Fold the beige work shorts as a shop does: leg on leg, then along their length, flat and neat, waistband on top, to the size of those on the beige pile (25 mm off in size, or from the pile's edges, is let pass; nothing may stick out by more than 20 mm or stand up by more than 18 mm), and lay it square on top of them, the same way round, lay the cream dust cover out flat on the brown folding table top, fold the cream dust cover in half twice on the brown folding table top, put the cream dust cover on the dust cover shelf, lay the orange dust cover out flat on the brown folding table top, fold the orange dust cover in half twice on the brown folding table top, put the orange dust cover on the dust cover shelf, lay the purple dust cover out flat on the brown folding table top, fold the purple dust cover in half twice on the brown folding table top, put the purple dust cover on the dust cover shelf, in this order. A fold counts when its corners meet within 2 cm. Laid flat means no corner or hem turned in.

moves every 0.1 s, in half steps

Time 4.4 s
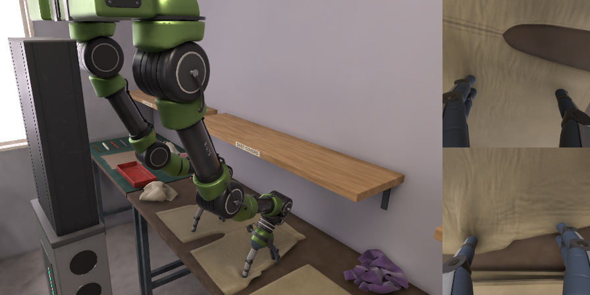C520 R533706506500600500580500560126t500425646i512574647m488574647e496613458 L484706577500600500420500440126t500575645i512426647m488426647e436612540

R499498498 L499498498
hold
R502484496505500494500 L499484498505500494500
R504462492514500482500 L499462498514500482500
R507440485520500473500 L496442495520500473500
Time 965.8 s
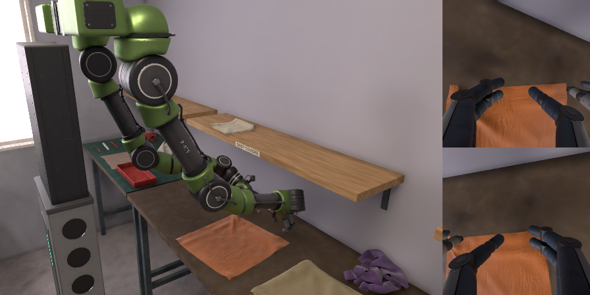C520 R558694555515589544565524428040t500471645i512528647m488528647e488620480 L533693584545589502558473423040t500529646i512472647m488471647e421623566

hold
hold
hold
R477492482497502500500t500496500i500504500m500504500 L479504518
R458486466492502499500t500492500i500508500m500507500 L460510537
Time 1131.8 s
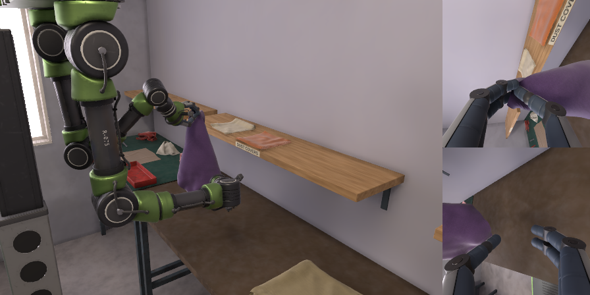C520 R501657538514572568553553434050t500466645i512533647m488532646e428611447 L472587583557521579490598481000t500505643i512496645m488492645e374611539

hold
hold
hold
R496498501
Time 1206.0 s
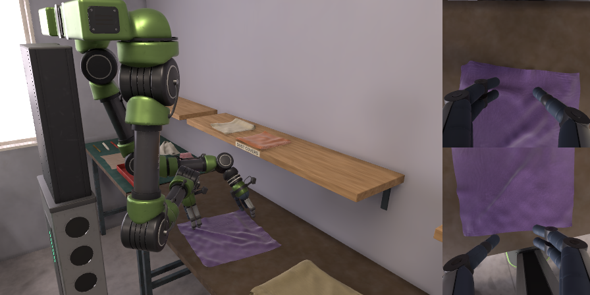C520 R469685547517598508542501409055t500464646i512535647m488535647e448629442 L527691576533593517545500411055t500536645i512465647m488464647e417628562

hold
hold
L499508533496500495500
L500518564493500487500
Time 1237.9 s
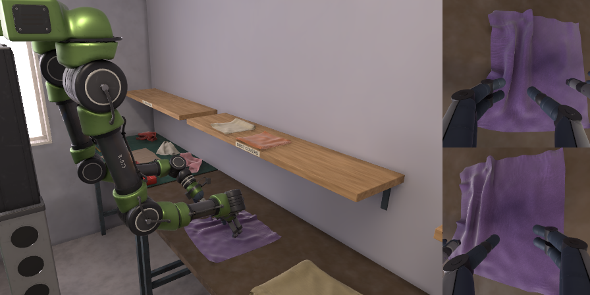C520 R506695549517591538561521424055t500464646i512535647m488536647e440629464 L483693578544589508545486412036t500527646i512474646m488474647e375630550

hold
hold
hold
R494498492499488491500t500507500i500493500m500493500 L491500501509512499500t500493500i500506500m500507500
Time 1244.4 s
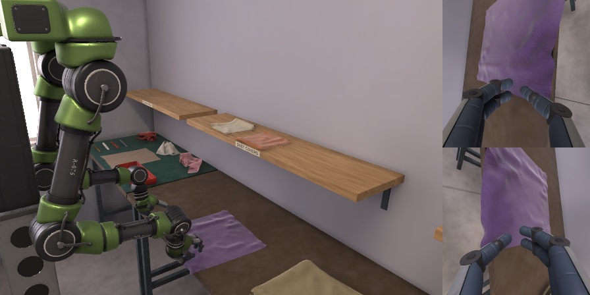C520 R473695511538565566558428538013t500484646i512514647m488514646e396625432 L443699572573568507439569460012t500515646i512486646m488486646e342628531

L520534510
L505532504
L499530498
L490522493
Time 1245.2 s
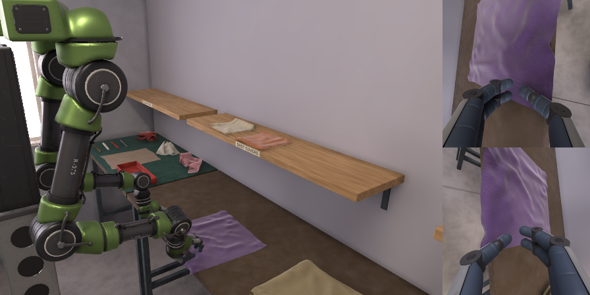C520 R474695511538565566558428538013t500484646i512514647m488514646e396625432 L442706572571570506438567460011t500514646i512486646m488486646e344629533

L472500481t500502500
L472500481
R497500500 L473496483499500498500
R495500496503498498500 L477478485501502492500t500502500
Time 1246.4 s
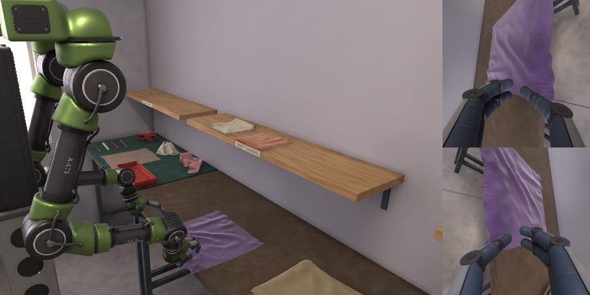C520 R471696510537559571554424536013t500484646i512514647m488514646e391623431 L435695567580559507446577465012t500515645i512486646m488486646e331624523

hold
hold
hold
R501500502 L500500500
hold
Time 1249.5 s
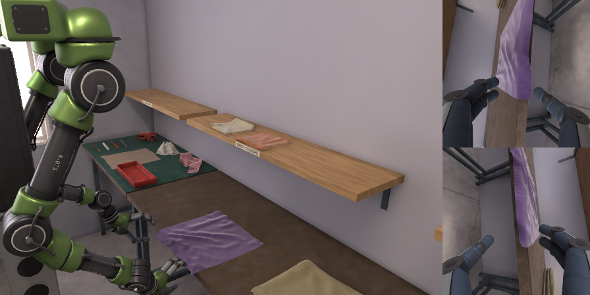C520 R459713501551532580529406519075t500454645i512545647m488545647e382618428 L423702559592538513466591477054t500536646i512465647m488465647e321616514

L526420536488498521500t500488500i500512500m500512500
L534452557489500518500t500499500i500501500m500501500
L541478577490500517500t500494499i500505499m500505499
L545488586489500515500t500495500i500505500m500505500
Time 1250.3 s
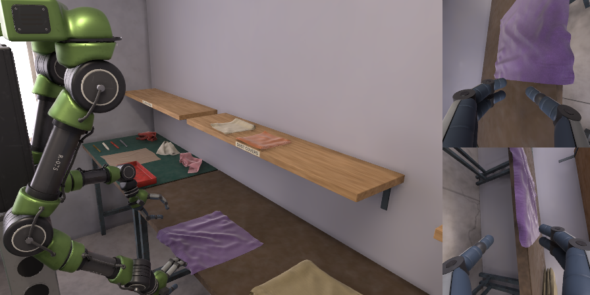C520 R459713501551532580529406519075t500454645i512545647m488545647e382619428 L436693581583555508450580467030t500523645i512477646m488476646e340625520

L562502586490498517500t500499500i500501500m500501500
L575506584490498517500t500495499i500504499m500504499
L587510583491498519500t500504502i500498501m500498501
L591512582493498517500
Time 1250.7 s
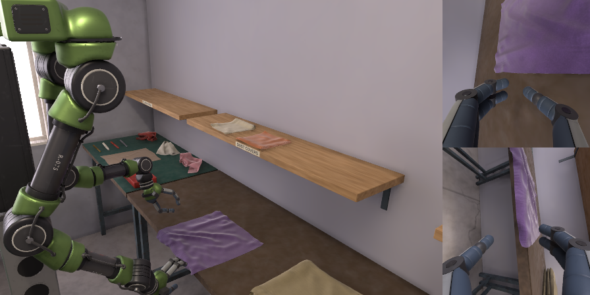C520 R459713501551532580529406519075t500454645i512545647m488545647e382619428 L447695594577563505443573462025t500521645i512479646m488478646e353630535

L594514582493498517500m500498501
L593514581493498517500t500502500
L594514582493498517500
L593512581493498517500
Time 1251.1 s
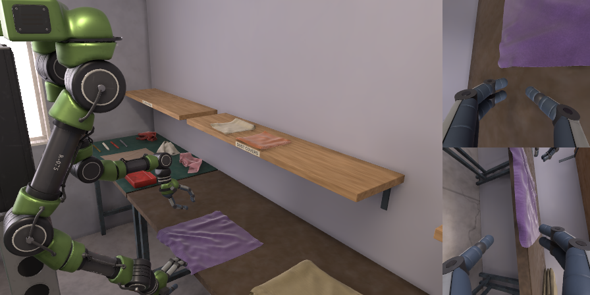C520 R459713501551532580529406519075t500454645i512545647m488545647e382619428 L462698607571570504437566459030t500524645i512478646m488477646e370631551

L594512582493496517500
L589512579493496515500
L565506556495498511500
L538502532
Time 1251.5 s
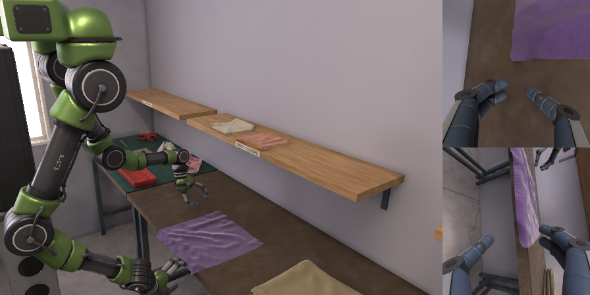C520 R459713501551532580529406519075t500454645i512545647m488545647e382619428 L475700618566575502433560456030t500524645i512477646m488477646e388625567

hold
hold
hold
hold
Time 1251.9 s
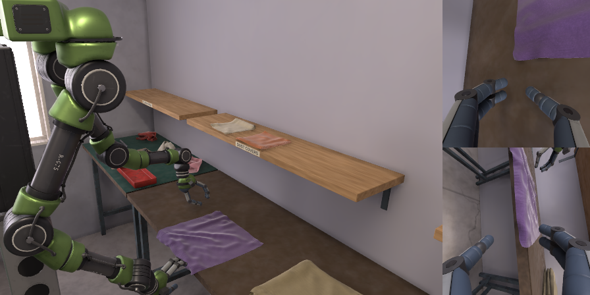C520 R459713501551532580529406519075t500454645i512545647m488545647e382618428 L476700619565576502433559456030t500524645i512477646m488477646e390623570

R504464502496500505500t500504500i500496500m500496500
R508428504492500513500t500512500i500488500m500488500
R511398505489500518500t500512500i500488500m500488500
R516392508485500521500t500512500i500488500m500488500
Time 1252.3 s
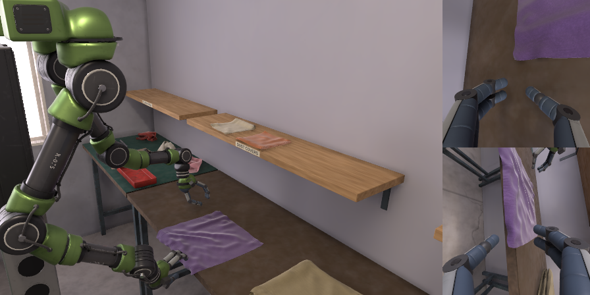C520 R460702502548538579535409523054t500464645i512535647m488535647e379616426 L476700619565576502433559456030t500524645i512477646m488477646e390623570

R540418518482504523500t500512500i500488500m500488500
R570452531479506525500t500501500i500499500m500499500
R593480539477508526500t500506499i500495499m500495499
R605492543476508528500t500505500i500495500m500495500
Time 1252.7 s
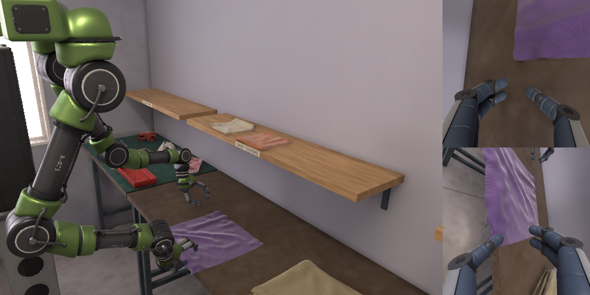C520 R470695506544553573548418531040t500472645i512528646m488528646e384619428 L476700619565576502433559456030t500524645i512477646m488477646e390623570

R610498539478506524500t500506499i500495499m500495499
R615502533482504520500t500502500i500498500m500498500
R617506529485502516500t500502500i500498500m500498500
R620508526486502515500t500507498i500494499m500495499
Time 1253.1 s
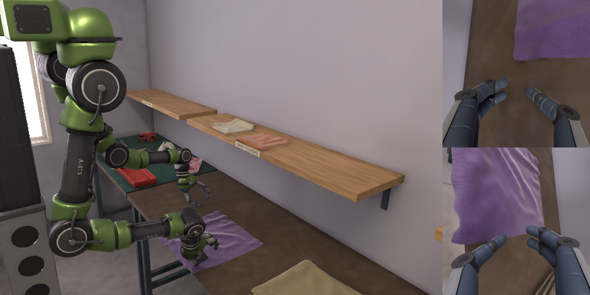C520 R488696512539564566557427538031t500476645i512524646m488524646e400628439 L476700619565576502433559456030t500524645i512477646m488477646e390623570

R620508526486502515500t500501500i500499500m500499500
R622508525486504515500t500505499i500496499m500496499
R622510525486504515500t500496502i500502501m500501501 L499498498
R615510525488502514500t500497501
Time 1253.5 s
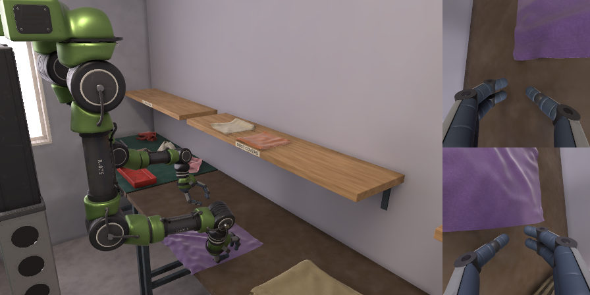C520 R507698516534572560563435542026t500479645i512521646m488522646e420631451 L476700619565576502433559456030t500524645i512477646m488477646e390623570

R585506518491502511500
R547502510
hold
hold
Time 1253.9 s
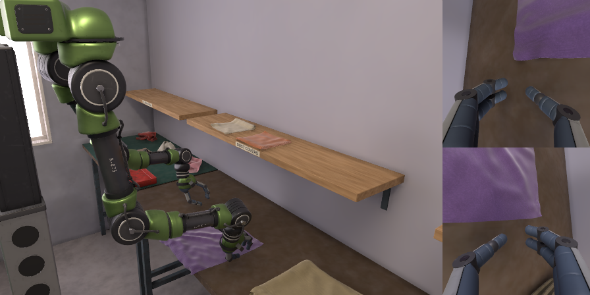C520 R516699518532575558566439543030t500476645i512523647m488523647e432631456 L476700619565576502433559456030t500524645i512477646m488477646e390624569

hold
hold
hold
L497500500 B501500500
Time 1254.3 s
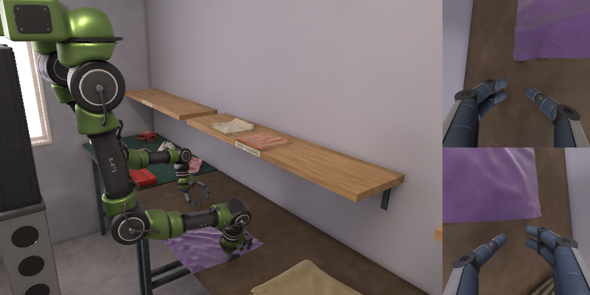C520 R516699518532575558566439543030t500476645i512523647m488523647e433631456 L476700619565576502433559456030t500524645i512477646m488477646e390624569

L494500495 B503500500
L490500493 B505500500
L486498491 B507500500
L482498489 B508500500
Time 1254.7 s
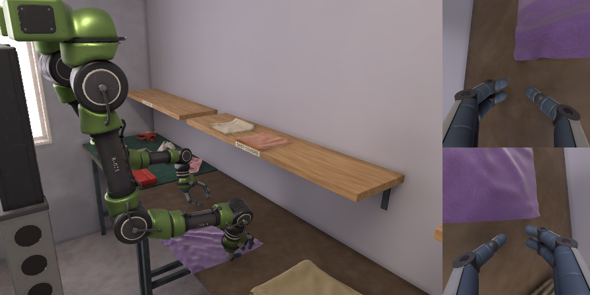C520 R518699519532575558566439543030t500476645i512523647m488523647e434631458 L477700619565576502433559456030t500524645i512477646m488477646e390624570

L477500485 B510500500
L473500483 B511500500
L472498481 B513500500
L469498478 B514500500
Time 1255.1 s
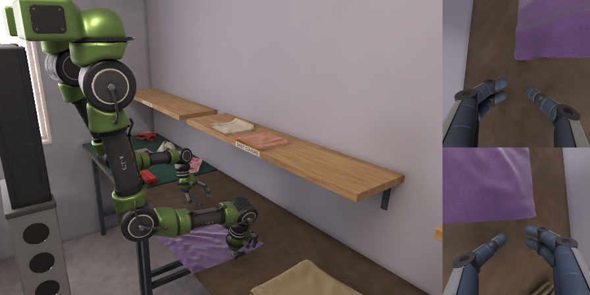C520 R522699522532575558566439543030t500476645i512523647m488523647e438631460 L477700619565576502433559456030t500524645i512477646m488477646e391626569

L466498477 B515500500
L465500476 B516500500
L462498475 B516500500
L461500474 B516500500
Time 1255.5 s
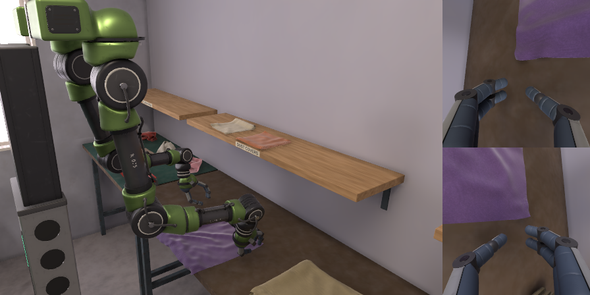C520 R528699525532575558566439543030t500476645i512523647m488523647e444631464 L477700620565576502433559456030t500524645i512477646m488477646e391628568

L461498474 B516500500
L461498474 B517500501
L462500475 B516499501
L465500479 B515499500
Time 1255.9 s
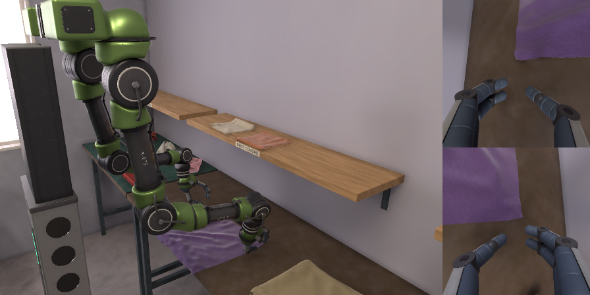C520 R533699529532575558566439543030t500476645i512523647m488523647e450631468 L477700620565576502433559456030t500524645i512477646m488477646e392630567

L466500477 B514500500
L468498479 B513500500
L472498481 B511500500
L474498484 B510500500
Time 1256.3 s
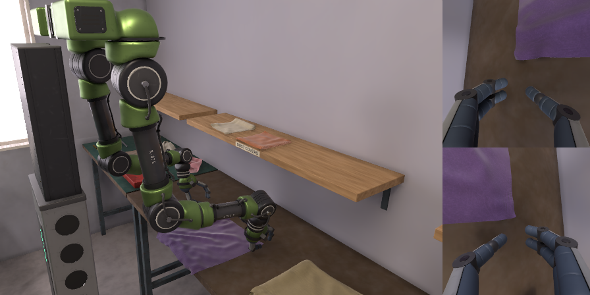C520 R538699532532575558566439543030t500476645i512523647m488523647e454631470 L477700620565576502433559456030t500524645i512477646m488477646e392631566

L478498484 B508500500
L482498489 B506500500
L486500491 B504500500
L490498493 B503500500
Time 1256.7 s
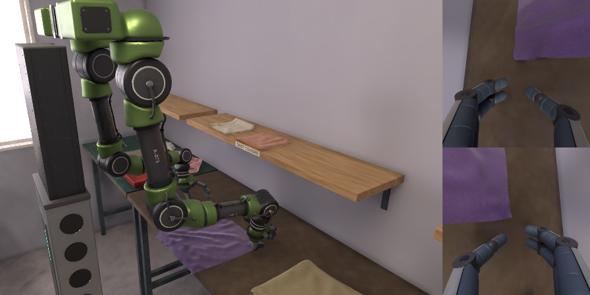C520 R540699533532575558566439543030t500476645i512523647m488523647e457631472 L476700619565576502433559456030t500524645i512477646m488477646e392631565

hold
hold
hold
R497500517 L526500491503498500500
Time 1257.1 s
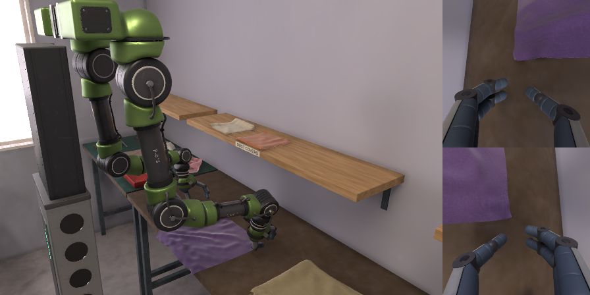C520 R540699533532575558566439543030t500476645i512523647m488523647e457631472 L476700619565576502433559456030t500524645i512477646m488477646e392631565

R496502535499502498500 L553500484506496501500
R496504550 L576500479507496500500
R496504555496502498500 L584500476507496500500
R497504557496502498500 L586500475507496500500
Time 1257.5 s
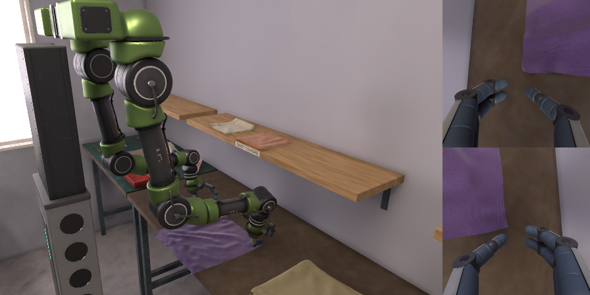C520 R540700541533576557566439544030t500476645i512523647m488523647e459630474 L487700616565576506433561457030t500524645i512477646m488477646e395631567

R496504555 L583500475507494500500
R497508540499502498500 L558504478
R495512521 L531508482
R496514508 L511512487
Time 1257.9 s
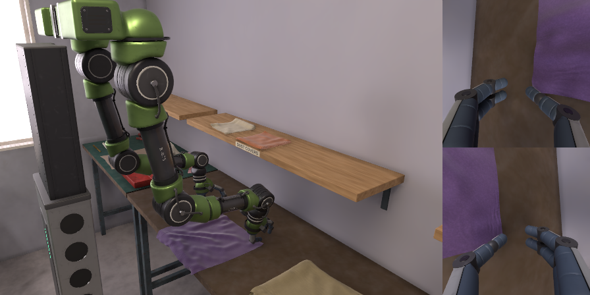C520 R539701547534576555566439544030t500476645i512523647m488523647e461630477 L497701613564576510434562457030t500524645i512477646m488477646e401630569

R497514502 L502512489
R497514502 L499514491
R498514501 L499514491
R497514500 L499516491
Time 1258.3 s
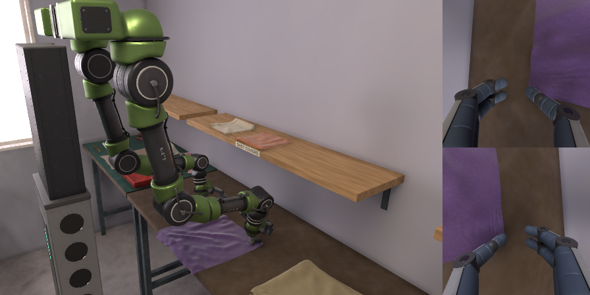C520 R539704547534576555566439543030t500476645i512523647m488523647e462630477 L497703612565576510434562457030t500524645i512477646m488477646e401630569

R497514500 L499514491
R504510502 L505510496
R509506506 L510504503
R516502508 L514502509
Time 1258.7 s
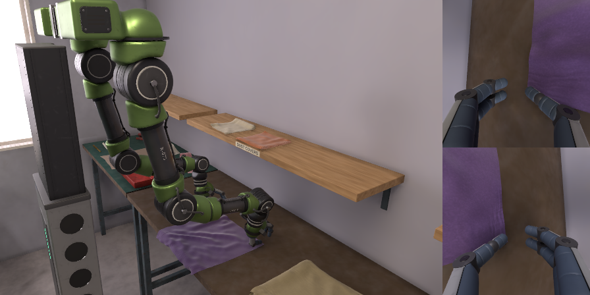C520 R540705548534576556566439543029t500477645i512523647m488523647e463629478 L497705611565576510434562457029t500523645i512477646m488477646e402630569

R518500511 L518500511
R519500513t500498501 L519500513
R519500513 L519500513t500501501
R518500511 L519500513t500502501
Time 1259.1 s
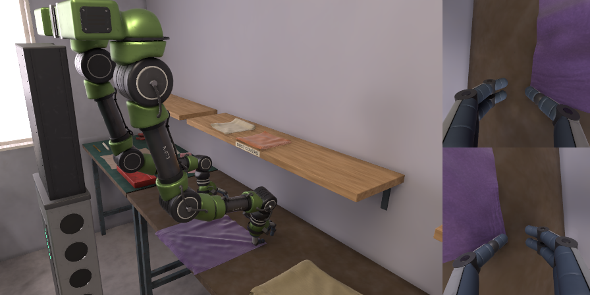C520 R543705550534576555566439543029t500477645i512523647m488523647e466629480 L501705613565576510434562457029t500523645i512477646m488477646e405629571

R518500511 L517500513
R520502510t500497501 L519500513
R520502510 L519500513
R521502512 L519502513t500503501
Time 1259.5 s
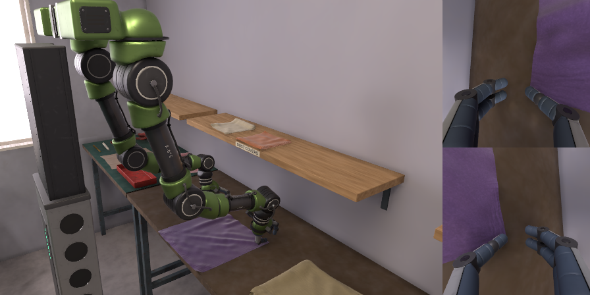C520 R546705551534576555566439543029t500477645i512523647m488523647e469628482 L503705615565576510434562457029t500523645i512477646m488477646e408628573

R518500511t500497501 L519498513
R511488509 L514488509
R506476505 L507474503
R501464502t500497501 L502462499
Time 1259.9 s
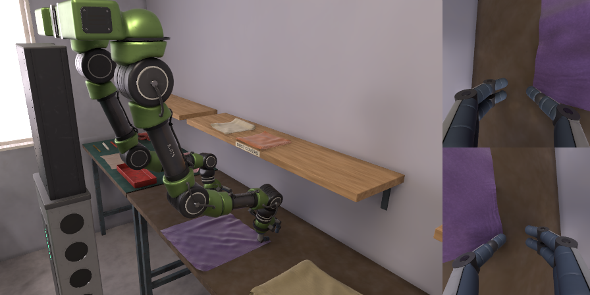C520 R548703553534576555566439544032t500474646i512523647m488523647e471627484 L506703617565576510434562456031t500526646i512477646m488477646e410627575

R497456500t500500499 L498456497t500500499
R496454498t500502499 L496454495t500499499
R496456498 L496458495
R496468498 L498468497t500499500
